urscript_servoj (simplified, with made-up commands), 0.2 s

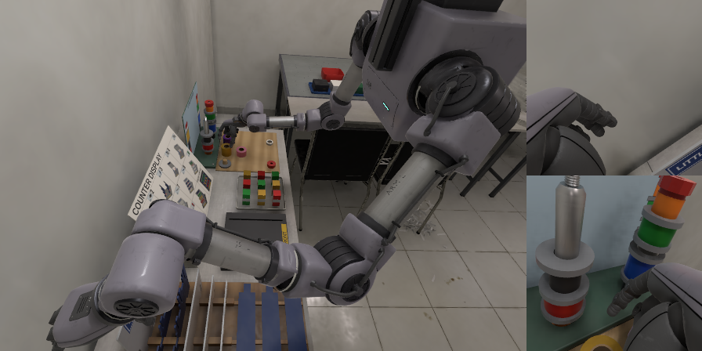R joints 0 16 84 -5 -49 66, 500 -424 899, 25 23 -94, 62 -78 -2, 45, tips 15 5 125, 24 86 126, 5 44 69, -11 40 62, -27 38 56. L joints 33 27 88 29 -84 -1, 615 441 1146, 0 -2 -100, -100 1 0, 96, tips 15 12 123, 26 -105 124, 5 -106 125, -16 -106 122, -40 -102 103. Torso joints 625. Base. Camera 402 605 1633, -7 -73 -68, -100 3 7
right: servoj([-0.0004, 0.2855, 1.4673, -0.0816, -0.8514, 1.1454])
right: rq_move(136)
right: set_thumb([0.015, 0.005, 0.125])
right: set_index([0.024, 0.086, 0.126])
right: set_middle([0.005, 0.044, 0.069])
right: set_ring([-0.011, 0.040, 0.062])
right: set_little([-0.027, 0.038, 0.056])
left: servoj([0.5751, 0.4737, 1.5323, 0.4995, -1.4628, -0.0122])
left: rq_move(0)
left: set_thumb([0.015, 0.012, 0.123])
left: set_index([0.026, -0.105, 0.124])
left: set_middle([0.005, -0.106, 0.125])
left: set_ring([-0.016, -0.106, 0.122])
left: set_little([-0.040, -0.102, 0.103])
set_torso([0.625])
set_base([0.000, 0.000, 0.0000])

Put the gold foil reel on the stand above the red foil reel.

right: servoj([-0.0117, 0.2789, 1.4431, -0.0933, -0.8169, 1.1543])
right: rq_move(139)
right: set_thumb([0.015, 0.007, 0.125])
right: set_middle([0.005, 0.044, 0.073])
right: set_ring([-0.012, 0.040, 0.065])
right: set_little([-0.027, 0.038, 0.058])
left: servoj([0.5745, 0.4730, 1.5328, 0.4985, -1.4624, -0.0121])
set_base([0.000, 0.000, 0.0001])
